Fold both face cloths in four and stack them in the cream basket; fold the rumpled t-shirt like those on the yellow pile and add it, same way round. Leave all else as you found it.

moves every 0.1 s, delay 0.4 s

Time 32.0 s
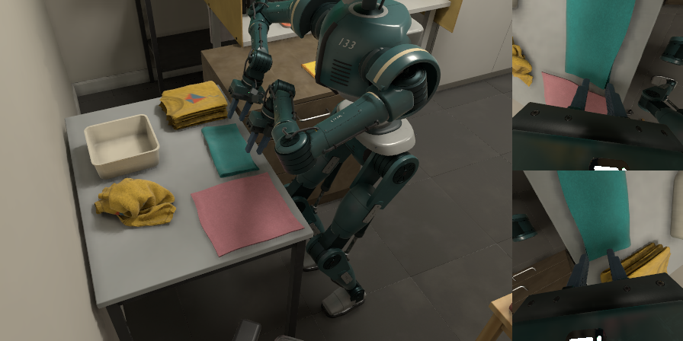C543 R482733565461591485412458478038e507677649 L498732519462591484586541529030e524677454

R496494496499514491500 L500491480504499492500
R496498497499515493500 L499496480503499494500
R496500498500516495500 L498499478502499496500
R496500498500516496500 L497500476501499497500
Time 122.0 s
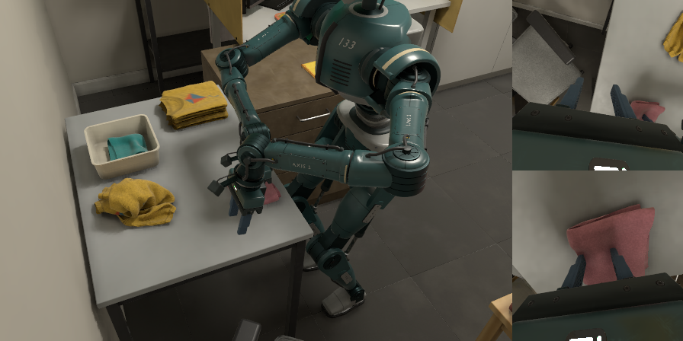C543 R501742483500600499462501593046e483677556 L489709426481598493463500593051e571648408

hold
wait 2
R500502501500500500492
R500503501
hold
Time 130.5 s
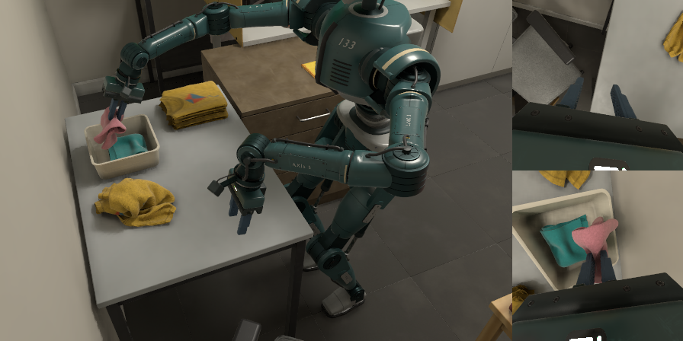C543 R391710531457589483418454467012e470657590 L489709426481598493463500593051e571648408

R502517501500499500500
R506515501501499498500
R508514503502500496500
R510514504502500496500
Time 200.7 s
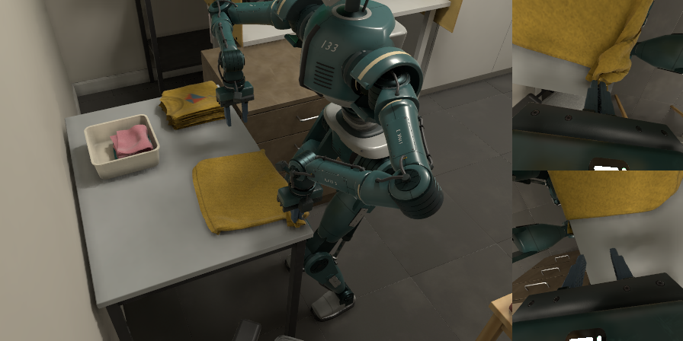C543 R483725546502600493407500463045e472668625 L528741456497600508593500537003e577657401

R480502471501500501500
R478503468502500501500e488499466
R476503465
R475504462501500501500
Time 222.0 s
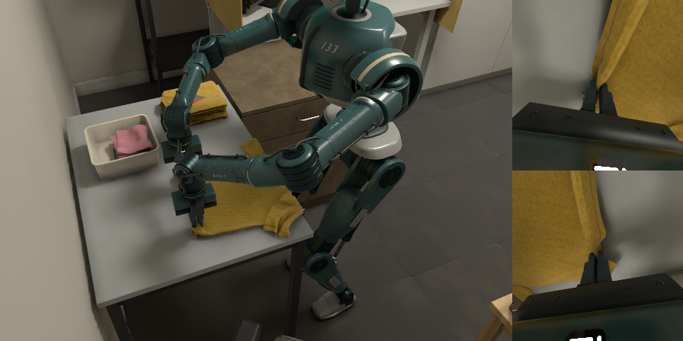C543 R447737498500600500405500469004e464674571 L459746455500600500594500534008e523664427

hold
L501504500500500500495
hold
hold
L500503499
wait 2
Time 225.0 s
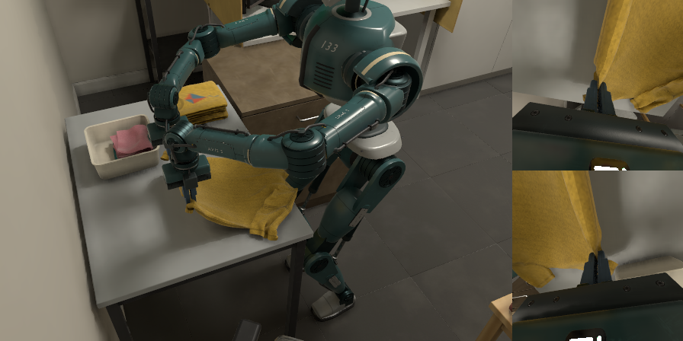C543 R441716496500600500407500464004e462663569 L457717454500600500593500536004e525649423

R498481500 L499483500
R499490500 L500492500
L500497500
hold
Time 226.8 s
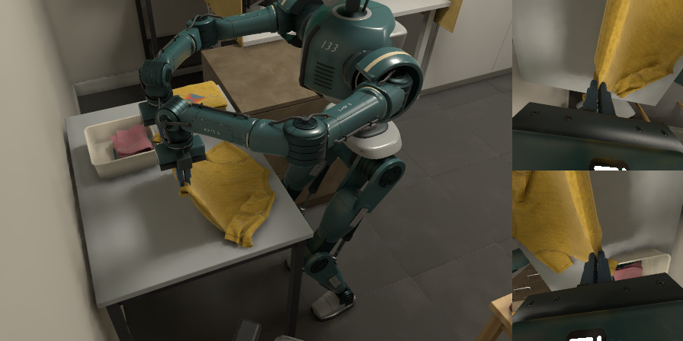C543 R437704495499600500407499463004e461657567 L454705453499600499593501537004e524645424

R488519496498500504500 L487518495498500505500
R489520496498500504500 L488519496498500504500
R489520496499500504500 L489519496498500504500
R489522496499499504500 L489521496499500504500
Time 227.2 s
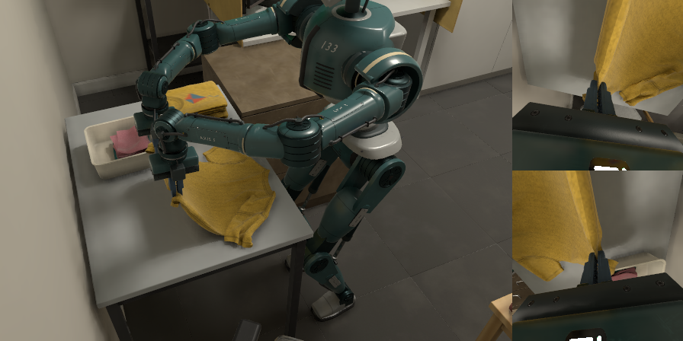C543 R432711494494600498408493462004e462659565 L449712451494600497592507538004e522647426

R489521496498499503500 L489522496499500503500
R489524496498500503500 L490524496499500503500
R490525496499500503500 L490525496498500503500
R491525496499500503500 L490525497499500503500
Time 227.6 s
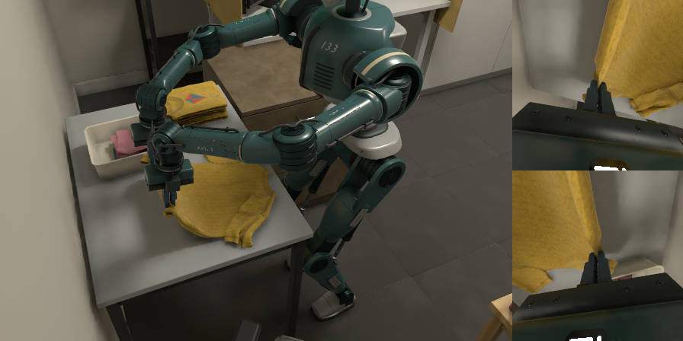C543 R426721492487599495408487463004e463664563 L443721449487599494592514537004e520653429

R491523497499500503500 L491524497499500503500
R491521498499500503500 L492521497499500503500
R493518497499500503500 L493518497499500503500e496507507
R496513498499500503500 L495512499499500503500
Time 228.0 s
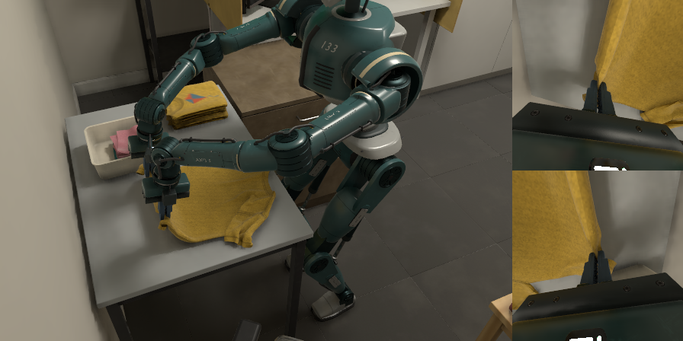C543 R422730490484599494409483463004e465668561 L439730447484598493591517537004e518658432

R497507499499500503515 L496507499499500503514
R497503499499500502513 L498504499499500502512
R498502499499500500522 L499502499499500500521
L499501500500500500500
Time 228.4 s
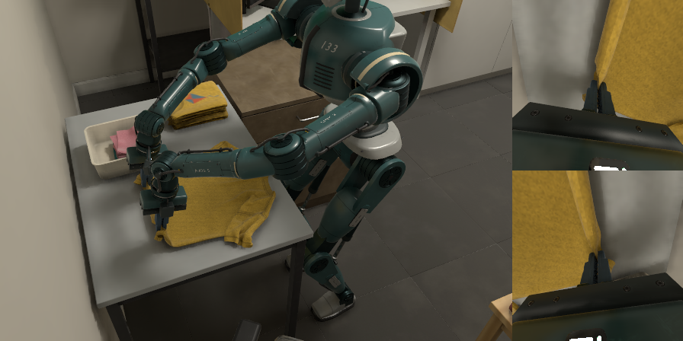C543 R419740489480598492410478463004e467672557 L436740446480598492591522536004e516663436

R500500500500500500500
hold
R500500500500500500514 L500500499500500500514
hold
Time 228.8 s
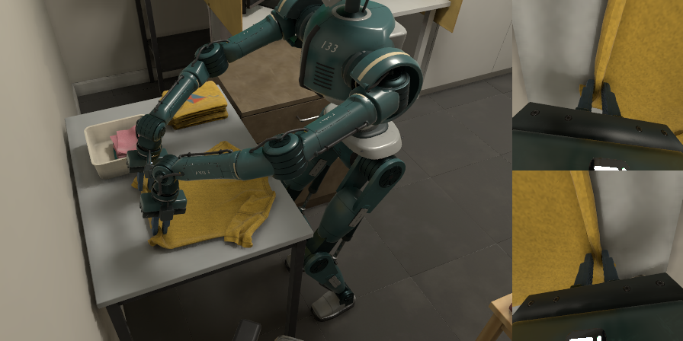C543 R417741489478597491410476463022e468673557 L435742446478597491590524536016e516664436

hold
hold
R500499500 L500499500
R500496500 L500497501500500499500
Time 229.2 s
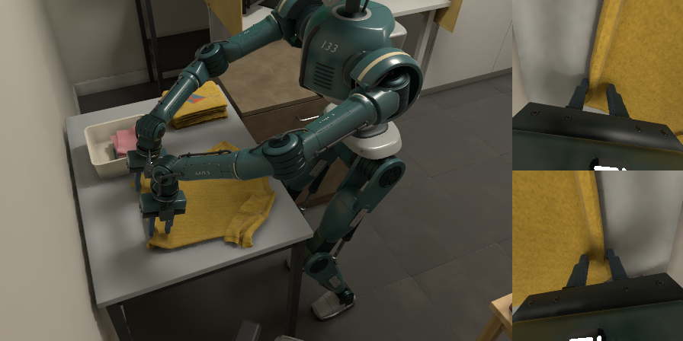C543 R417741489478597491410476463044e468673557 L435742446478597491590524536043e516664436

R501491500501500499500 L501493501
R502483502 L503487501500500499500
R503476502500500499500 L504481500501500499500
R504469504500500499500e491484511 L505476501501500498500
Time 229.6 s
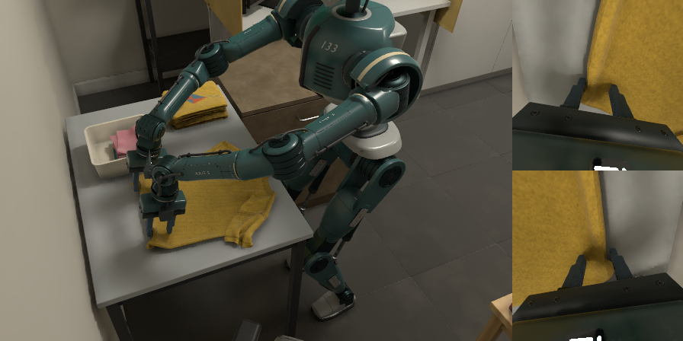C543 R417741489478597491410476463045e467673557 L435742446478597491590524536044e516664436

R506467504501500498500e492481509 L506474502
R504471503 L505478502
R503480501 L504484501
R501490501 L502492500
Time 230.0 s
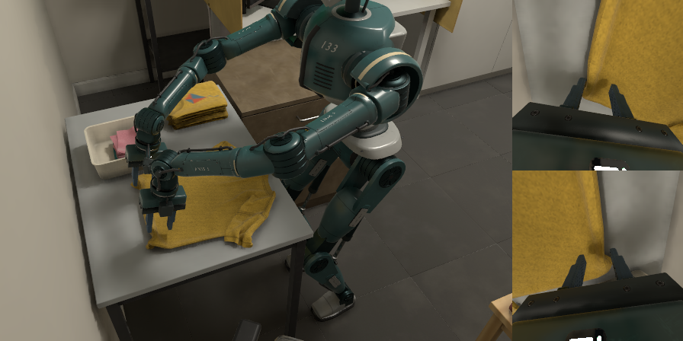C543 R418734489479597492410477463045e466670559 L436737446479597491590523536044e517661434

R501497501
hold
R500500500
L500500500501499499500
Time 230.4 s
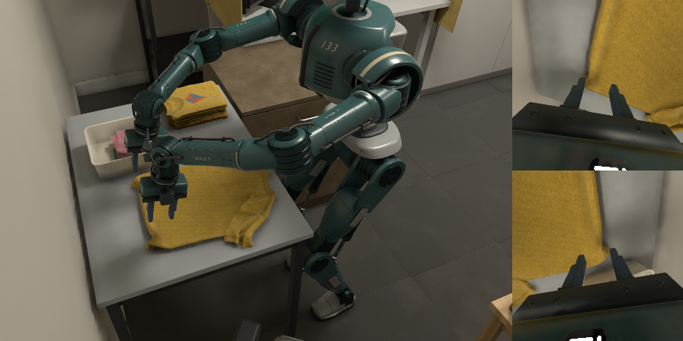C543 R420722490480598492410479463045e463663563 L438727446480598492591521536044e519656431

R501500500499504499500 L501500500501496499500
R501500501499508499500 L503500499501492500500
R502501502499513499500 L504500498502488500500
R503501502498516498500 L505500497503485500500
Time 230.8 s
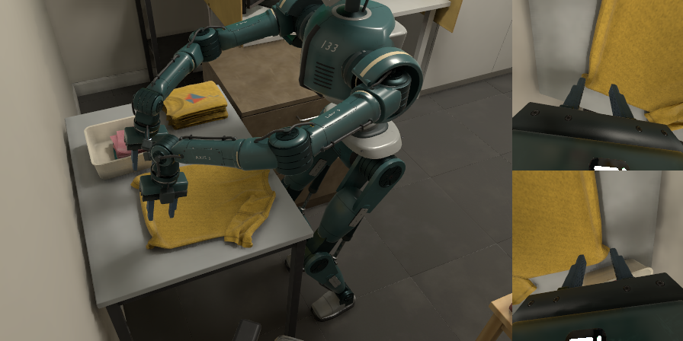C543 R420722491481598492410479463045e463663563 L438727446481598492591521537044e518656431

R503501502497517498500 L505501497503483500500
R503500502498517498500 L505502497503483500500
R503500502498517498500 L505502498503483500500
R503501502498517498500 L505502498503483500500e501499498
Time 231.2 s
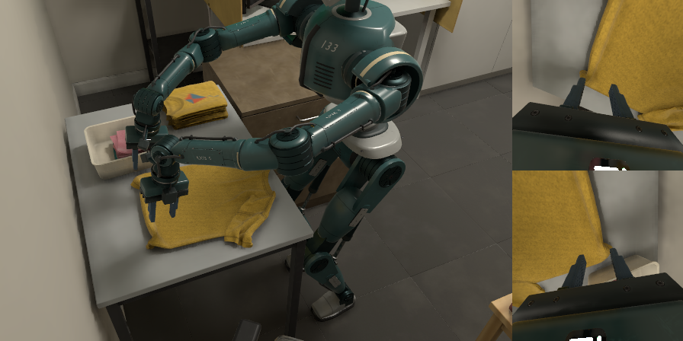C543 R421722491482598494404481480045e463664563 L439727446483598492583519552044e519656430

R502501503498517498500 L504502498503483500500e502498498
R502501502498517498500 L504502498503483501500e502500497
R502501501497517499500 L504502498503483500500e503499498
R503502501498517499500 L504503498503483500500
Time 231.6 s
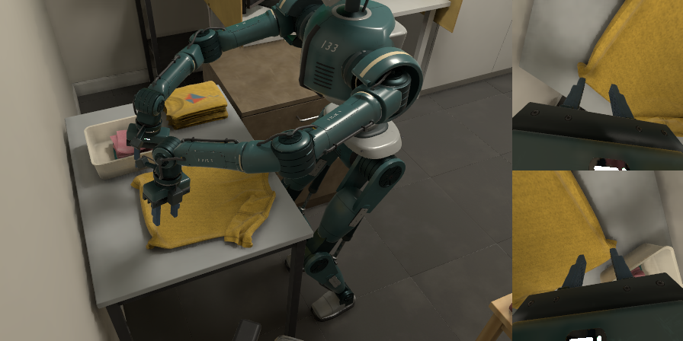C543 R422722492483598495402483505045e463665563 L442727445484598492567517572044e520656429

R502502502498517498500 L503503498503483500500
R502503502498517498500 L503504498503483500500
R502502502497517498500 L503504498503483500500
R502502501497517498500 L504504499503483500500
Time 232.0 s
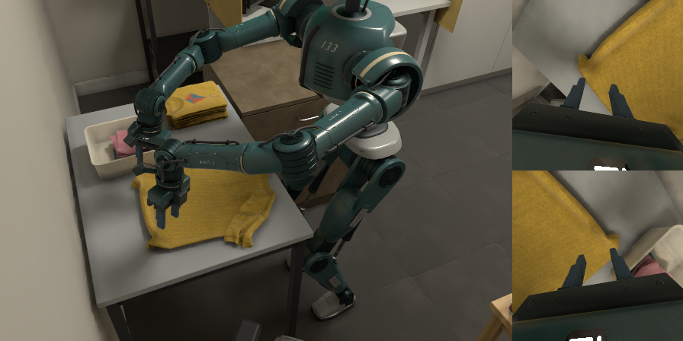C543 R423722493484599496406486531045e463666564 L443728444486599492546513588044e521656428

R502502501498517498500 L503504499503483500500
R502502501498517498500e499499500 L503505499503483500500
R501502501498517498500 L502505499503483500500
R501502501498517498500 L502505500503483500500
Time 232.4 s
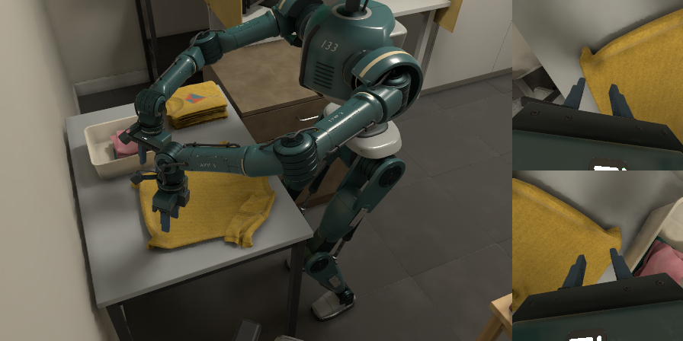C543 R424723493486599496417491554045e464668564 L445730443488599493522509597044e521657428

R502503501498517498500 L502505500503483501500e501500499
R501503501498516499500 L502506500503484500500
R501503501498515499500 L502508499503485500500
R501503500498513498500 L502512500502487500500
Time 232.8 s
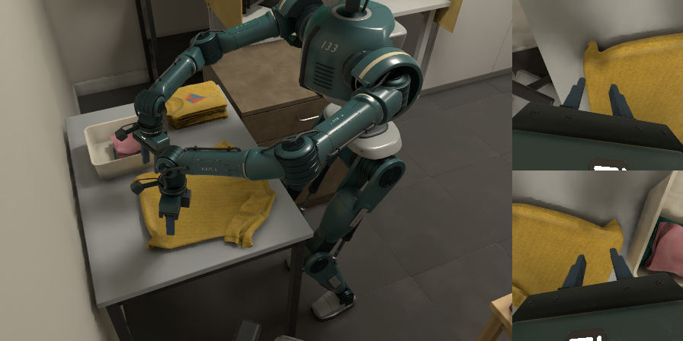C543 R425724494488599496433495574045e464668564 L446732443489599495497505600044e522659427

R501504500499511498500 L501516500501489500500
R501505500499510499500 L501519500501490499500
R501505501500508499500 L501517500501492499500
R501504500500505499500 L500512500501495500500
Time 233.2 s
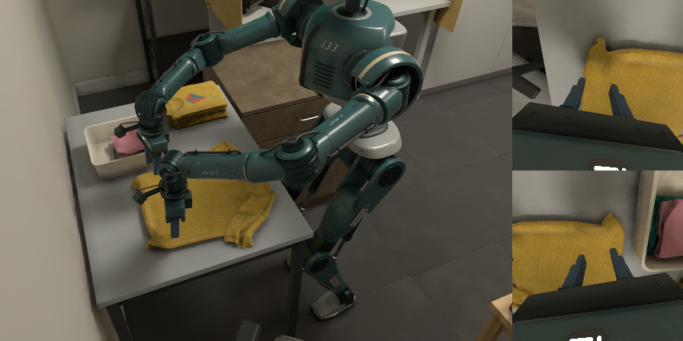C543 R425726494490599496451499587045e464669564 L447736442490599496475501597044e522661427

L500507501501497500500
R500500500500501500500 L500502500500499500500
hold
hold
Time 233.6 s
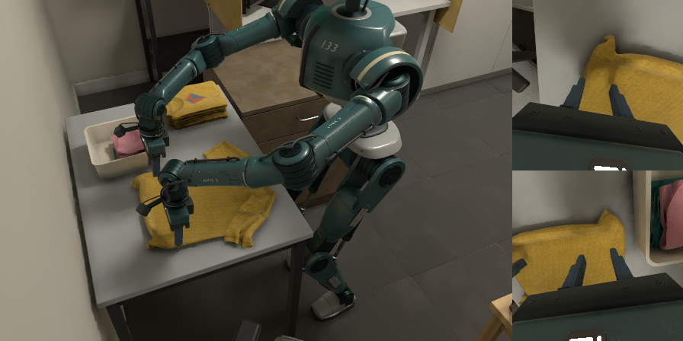C543 R426727494491600496461500592045e464670564 L447742442491600496464500593044e521664429

hold
L500501500
L500503500
L500504500
L500503500
L500503500
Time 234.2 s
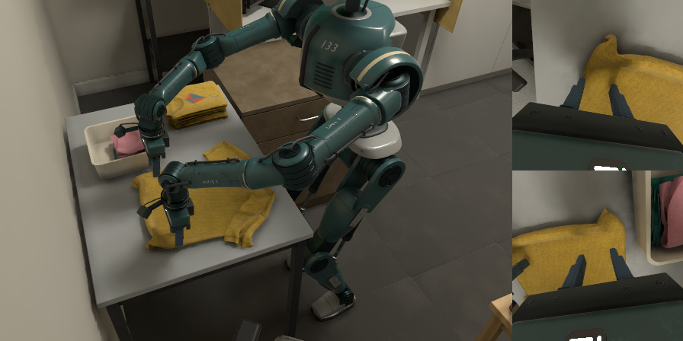C543 R426728494491600497463500593045e465670564 L447743443491600496463500593044e521665430

L500503500500500500494
L500504500
L499504500
L499503500
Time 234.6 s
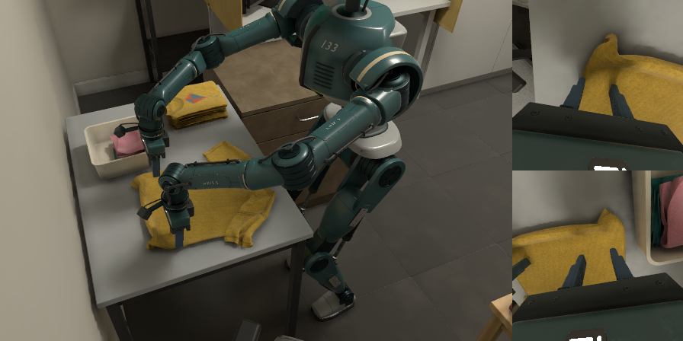C543 R426728494491600497463500593045e465670564 L447744442491600496463500593044e521666430

L500503500500500500493
L500504500
hold
hold
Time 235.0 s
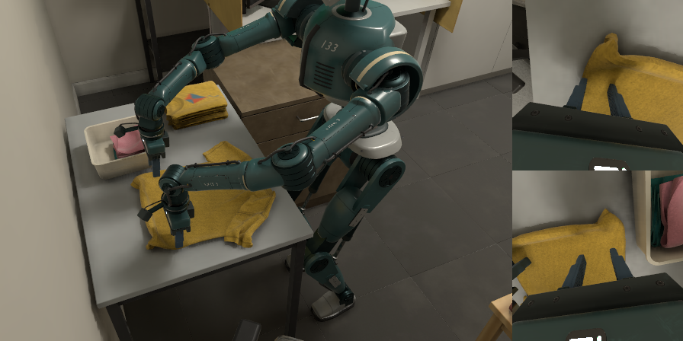C543 R426728494491600497463500593045e465670564 L447746442491600496463500593038e521667430

L500503500500500500494
hold
hold
hold
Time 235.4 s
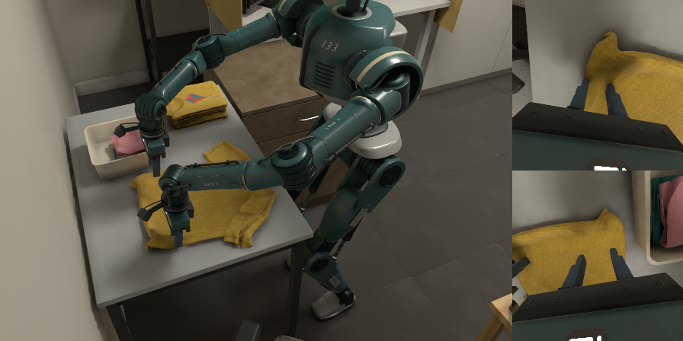C543 R426728494491600496463500593045e465670564 L446746443491600496463500593032e521667431

L501504499500500500493
hold
L501503500
hold
L500504500500500500493
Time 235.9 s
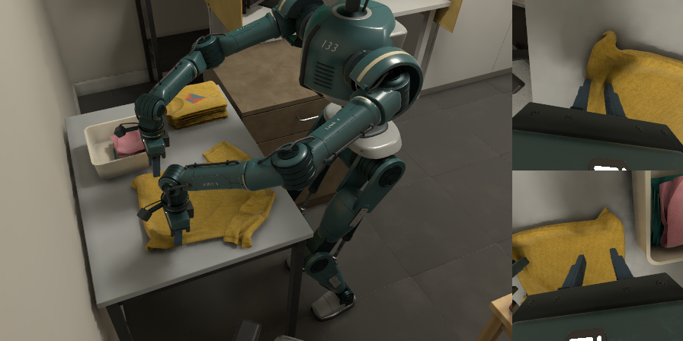C543 R426728494491600496463500593045e465670564 L446746443491600496463500593019e521667431

hold
hold
L501503499
L501503499500500500496
hold
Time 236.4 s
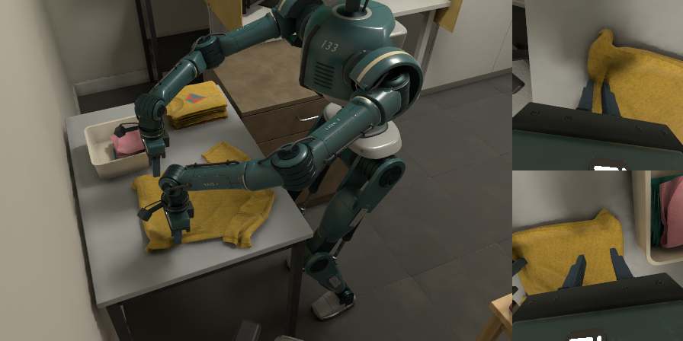C543 R426728494491600496463500593045e465670564 L446746443491599496463500593013e521667431

L500504500500500500497
hold
hold
hold
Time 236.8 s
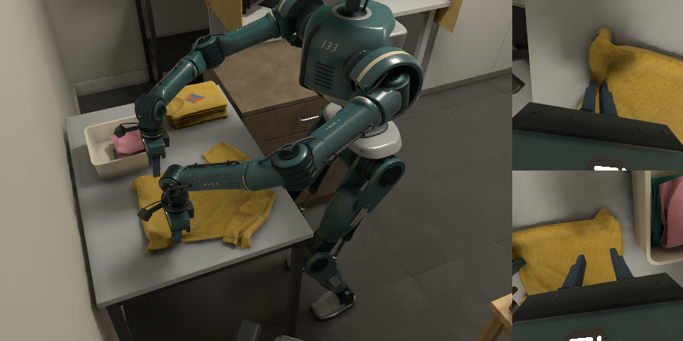C543 R426728494491600496463500593045e465670564 L446746442490599496463500593008e521667430

hold
L501503499500500499490
hold
hold
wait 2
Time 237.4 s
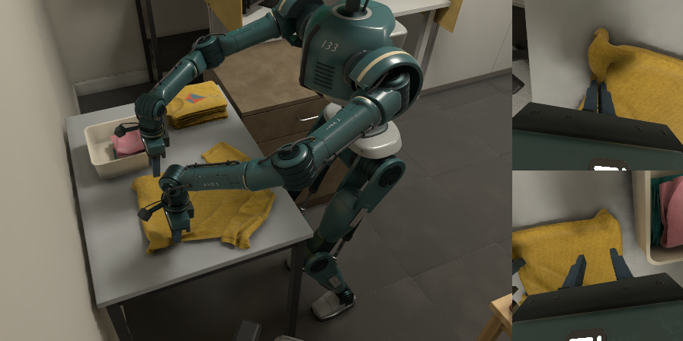C543 R426728494491600496463500593045e465670564 L446746443491600497463500593004e521667431

L500504500
hold
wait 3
L501503499
hold
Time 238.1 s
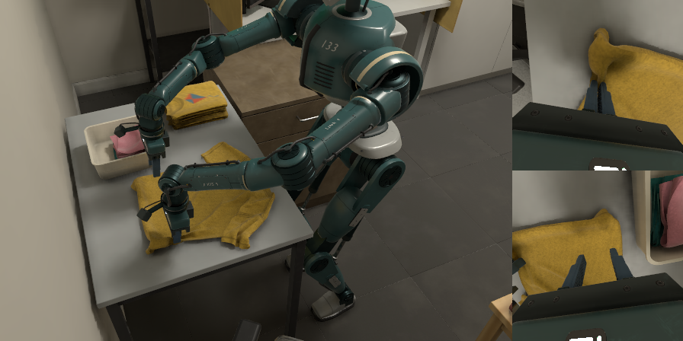C543 R426727494491600496463500593045e465670564 L446746443491600497463500593004e521667431

hold
R500502500 L501500499
R500505500 L501496498
R499508501499500501500 L501493497500500501500
R499509501 L501491496
R499511502 L502493494
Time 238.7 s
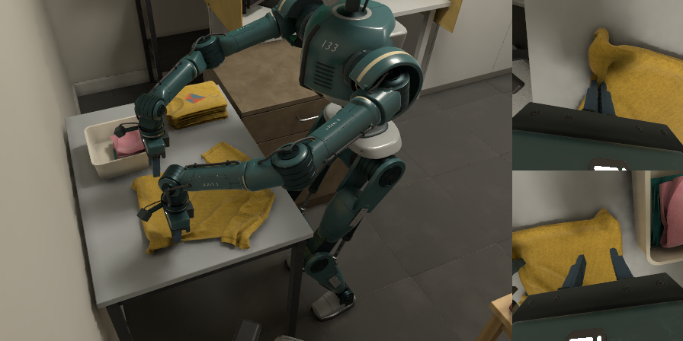C543 R426728494491600496463500593045e465671564 L447746443491600497463500593004e521667430

R500512502 L503495492
R499513502 L504497490499499500500
R499513502 L504498489
R500511502 L503499491
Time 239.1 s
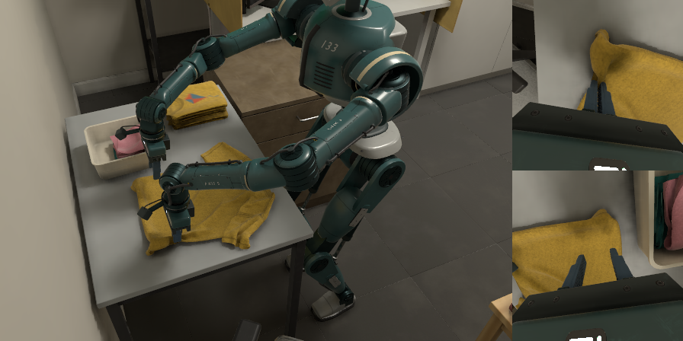C543 R426731495490599496463500593045e465672564 L447743441490599497463499593004e522666429

R500508501 L502499493
R499504501 L502500496
hold
hold
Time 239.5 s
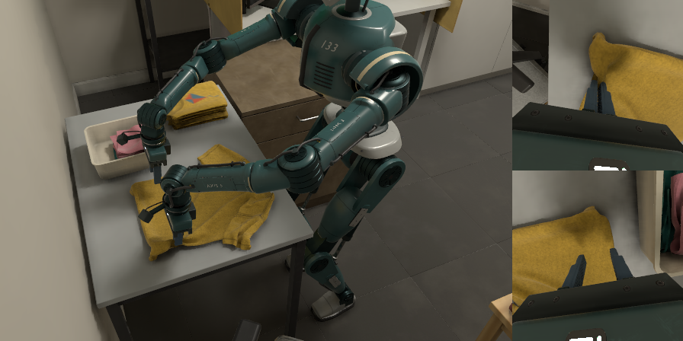C543 R425736496490599496463500593045e466674564 L449742437490599496462500593004e524665426

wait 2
R498503498
R496506497
R496508496
R496508497
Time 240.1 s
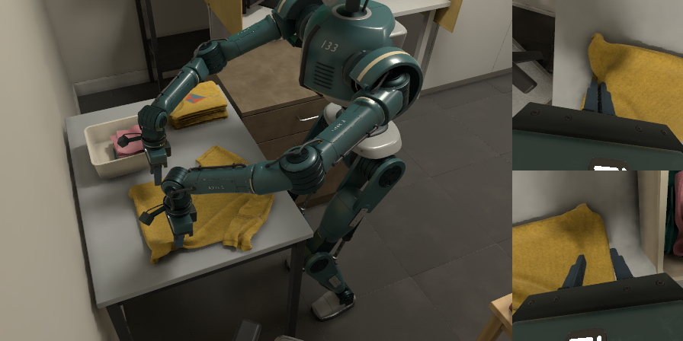C543 R425738496490599496463500593045e466675564 L449741436490599496462500593004e525664425

R496507496
R496507497501500500500
hold
R499501499500500500500
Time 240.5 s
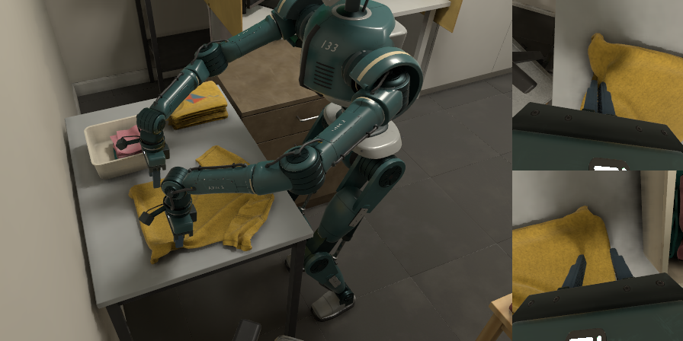C543 R424741495490599496463500593045e467676561 L449742436490599496462500593004e525664425

hold
hold
hold
R500502500
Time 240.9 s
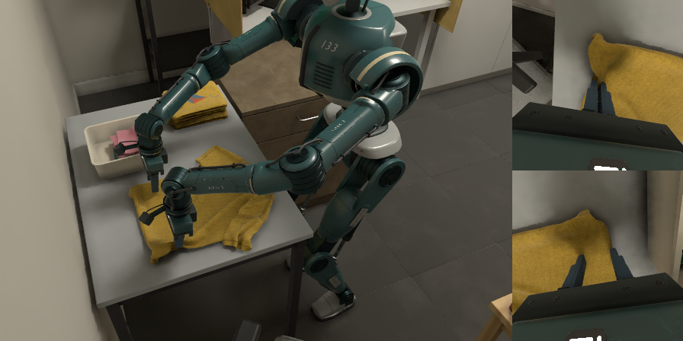C543 R423743494490599497463500593045e469676558 L449742436490599496462500593004e525664425

R500504500
R500505500
R500504500
R500504500
R500504500500500500494
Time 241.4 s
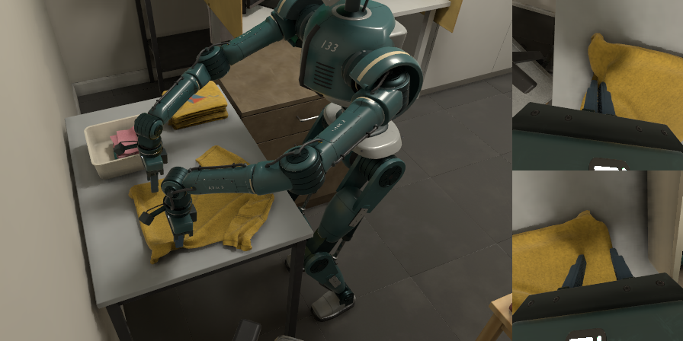C543 R422743494490599496463500593045e469676558 L449741436490599496462500593004e525664425

R500504499
R500505498500500500490
R500505497
R501505498501500500493
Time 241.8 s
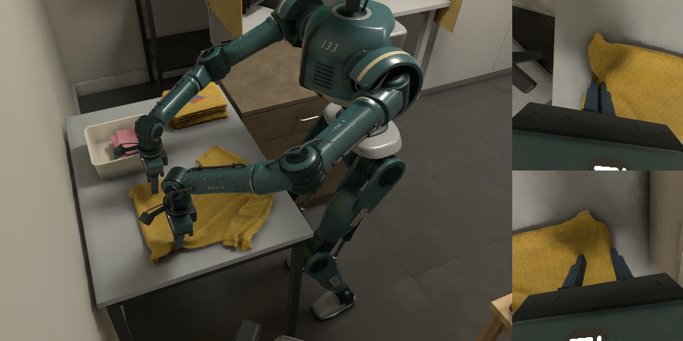C543 R422745494490599496463500593044e469677557 L449741436490599496462500593004e525664425

R501504498
R501504499501500500494
R501505498 L499500500
R501504498500501500493
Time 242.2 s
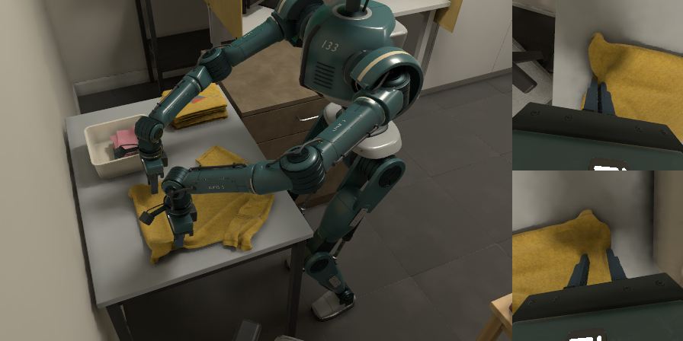C543 R422745493490599496462500593032e470677556 L449741436490599496462500593004e525664425

R501504497
R501504499501500500495
R501505498
R501505498
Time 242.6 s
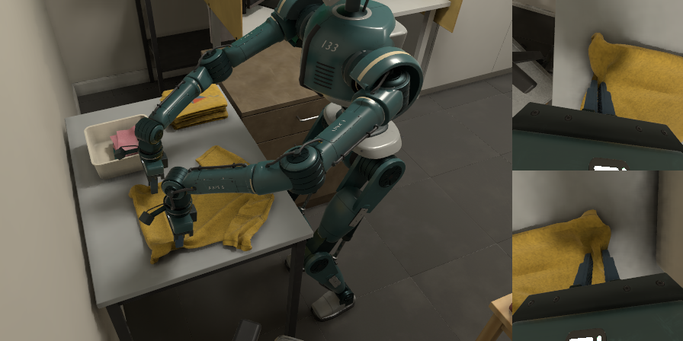C543 R423745491491599496462500593019e470677554 L449741436490599496462500593004e525665425

R502504497
R502504497
hold
hold
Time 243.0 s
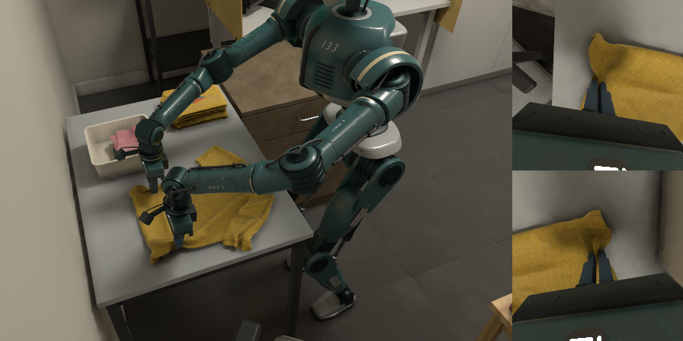C543 R423745490491599496462500593007e471676552 L449741436490599496462500593004e525665425

R500505500
hold
hold
R501504500
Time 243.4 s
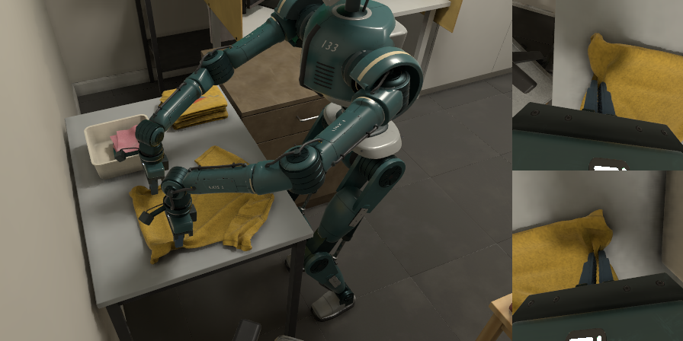C543 R424745489491599497462500593007e472676551 L449741436490599496462500593004e525665425

hold
hold
R500499500499500502500 L500498500500501502500
R500494500498500504500 L500495500499501504500
R500487501497501506495 L500491500498500506500
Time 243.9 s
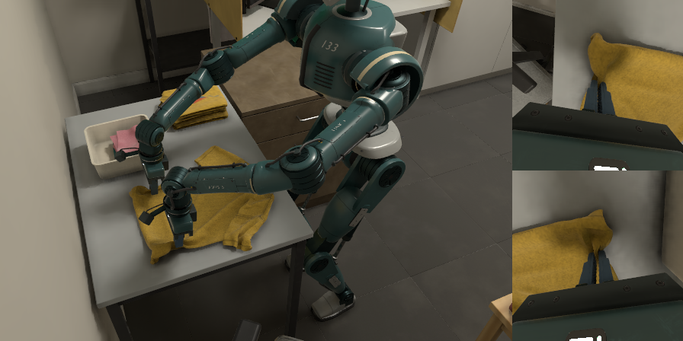C543 R424745489491599497462500593007e472676551 L449741436490599496462500593004e525665425

R500483501496501508500 L499489500497500507500
R500482500495500510500 L500489500496500510500
R500484500495500512500 L500489500495500512500
R500486501495500512500 L500488499495500512500e515491487
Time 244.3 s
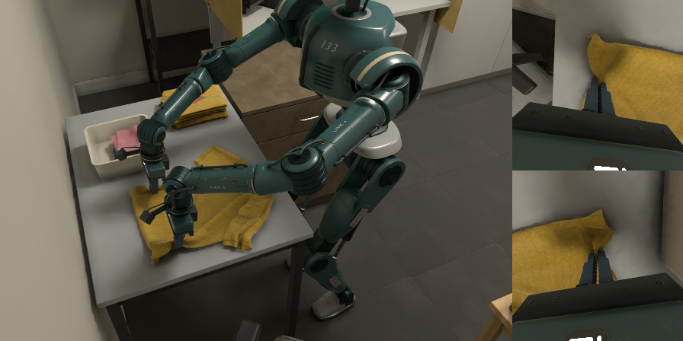C543 R424744489488599495462500593006e470677554 L449740436487599495463500593004e526664424

R500487501495500512500 L499488500495500512500e511491490
R499488501495500512500 L499489500495500512500
R499489500495500512500 L499489501495500512500
R500493501496500509500 L499491501496500510500
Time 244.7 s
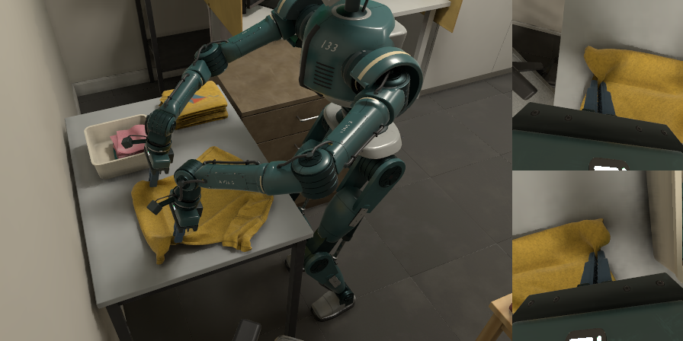C543 R424736489471595488463500593003e466677567 L449735436471595489463500593004e533660417

R500496501497500506500 L499494500497500507500
R499498500
R500499499499499501500 L500500500
hold
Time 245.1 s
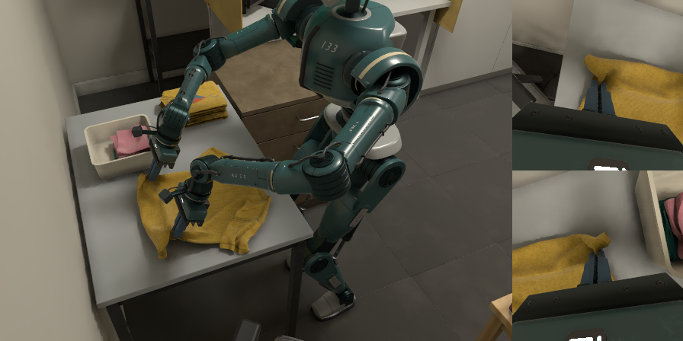C543 R423731490454587482463500593003e465677574 L448730436455587482463500593004e537658414

hold
hold
hold
hold
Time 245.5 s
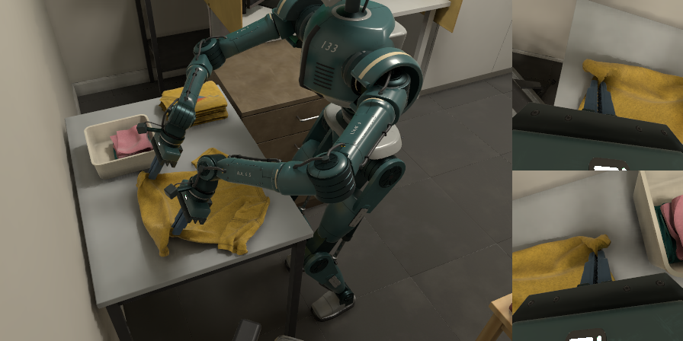C543 R423730490451585480463501593003e465678575 L448729436451585481463500593004e538659413

hold
hold
hold
hold
